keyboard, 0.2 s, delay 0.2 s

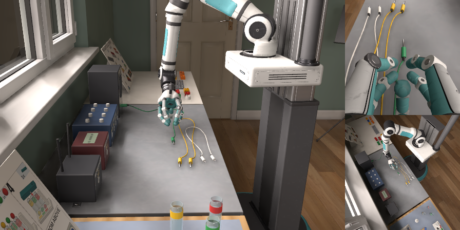R 3 559 1430, 9 66 -75, -65 61 45, 26, tips 0 -26 147, 23 -8 147, 9 14 146, 12 -17 93, -15 -5 146. Base. Camera 1357, 0 35 94, 100 -1 0

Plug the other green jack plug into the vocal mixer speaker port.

> d2 f5 s25
